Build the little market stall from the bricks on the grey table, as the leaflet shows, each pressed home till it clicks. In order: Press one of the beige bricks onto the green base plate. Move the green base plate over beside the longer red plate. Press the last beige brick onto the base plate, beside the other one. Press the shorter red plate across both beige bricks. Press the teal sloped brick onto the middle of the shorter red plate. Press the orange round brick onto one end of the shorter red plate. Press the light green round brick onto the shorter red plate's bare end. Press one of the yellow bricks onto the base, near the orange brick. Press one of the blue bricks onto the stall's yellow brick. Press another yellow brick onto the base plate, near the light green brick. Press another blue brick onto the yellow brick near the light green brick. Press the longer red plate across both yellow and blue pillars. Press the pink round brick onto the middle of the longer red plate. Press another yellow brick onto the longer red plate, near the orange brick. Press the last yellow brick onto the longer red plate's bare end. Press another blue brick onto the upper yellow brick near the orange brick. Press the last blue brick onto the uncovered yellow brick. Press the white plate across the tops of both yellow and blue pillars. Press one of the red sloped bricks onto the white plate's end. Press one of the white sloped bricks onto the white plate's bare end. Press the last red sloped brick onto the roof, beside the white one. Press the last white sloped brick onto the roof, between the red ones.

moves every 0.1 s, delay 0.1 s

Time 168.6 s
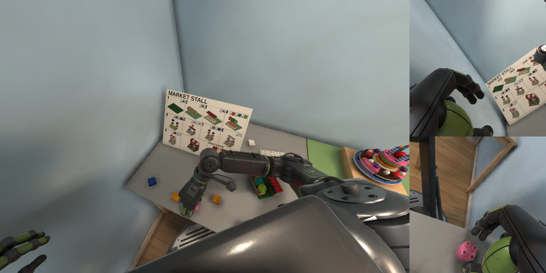C552 R492652282500600500438500422042t515518625i524575626m506575625r490540566l479539560e578610299 L415593246533564569472577442042t515482624i524424626m506425625r490460566l479461559e404524156 E481551

R501508500
R501502501
hold
hold
Rt500506500i500493500m500494500
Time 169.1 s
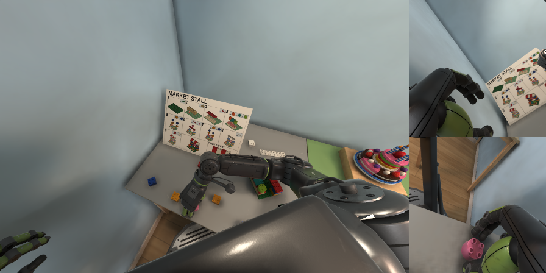C552 R493656282500600500438500422042t515518625i524575626m506575625r490540566l479539560e578611299 L415593246533564569472577442042t515482624i524424626m506425625r490460566l479461559e404524156 E481551

Rt500512500i500487500m500488500
Rt500512500i500488500m500488500
Rt500505499i499496499m500498499
Rt501519494i498492497m500493496r500500498l500501498
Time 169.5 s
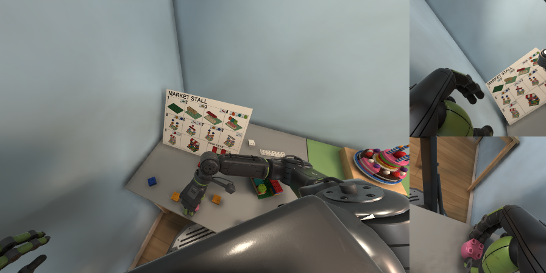C552 R492656282500600500438500422026t515525625i524566626m506567626r490540566l479539560e579611299 L415593246533564569472577442042t515482624i524424626m506425625r490460566l479461559e404524156 E481551

Rt503533486i498486494m499487493r500500497l501500497
R501498501t504537483i498482493m499483492l501501497
R501488501t504537484i497480493m499481492r500500497l501501497
R504477501500501500500t504535485r500500497
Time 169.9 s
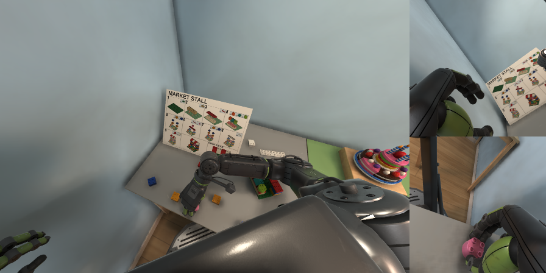C552 R493654282500600500438500422023t515529624i524566625m506567625r490540563l479540556e579610299 L415593246533564569472577442042t515482624i524424626m506425625r490460566l479461559e404524156 E481551

R518474506500504500500l500500498
R533476511500508500500t504536484r500501497l500500498
R544481513500510500500
R548485515499511500500r500501497l500501498
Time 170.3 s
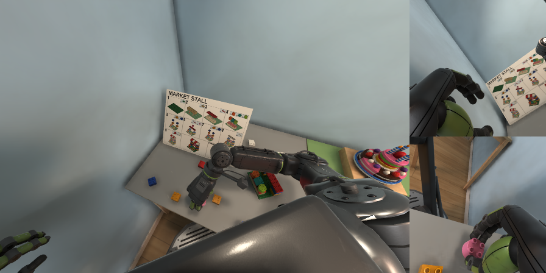C552 R505643286500600500430500429023t515528624i523566625m506567625r490541559l479540554e593602298 L416593246533564569472577442042t515482624i524424626m506425625r490460566l479461559e404524156 E481551

R550487516499511500500
R550488516500511500500
R550490516500512500500r500501498l500501498
R550491517500512500500
